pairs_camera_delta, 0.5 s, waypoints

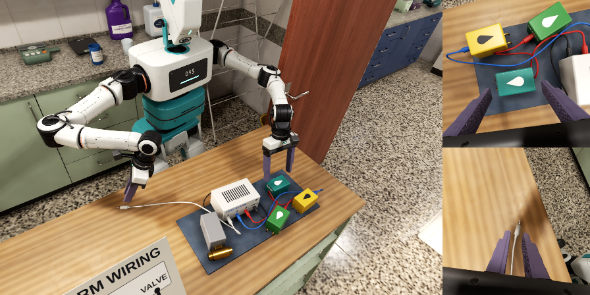R -330 169 1013, -44 71 55, -20 -67 71, 23. L 222 102 1125, 4 86 52, -87 29 -41, 99. Base. Camera 919, 8 -73 -68

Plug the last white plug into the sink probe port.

R: position x=-4 y=+8 z=+9 rotation rx=+0.5 ry=-0.1 rz=+0.5 | L: position x=+0 y=+0 z=+0 | base forward=+0 left=+0 turn_left=+0.0
